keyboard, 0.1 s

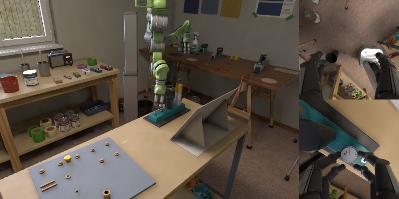R 79 653 1258, 0 100 0, -15 0 -99, 39, tips 18 -27 147, 18 28 147, -18 18 144, -18 -18 145. L 378 518 2207, 0 100 0, 4 0 -100, 126, tips 18 74 147, 18 -74 147, -18 -74 147, -18 74 147. Base. Camera 751, 1 44 90, 100 -2 0

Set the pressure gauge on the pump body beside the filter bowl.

R> e1 x15
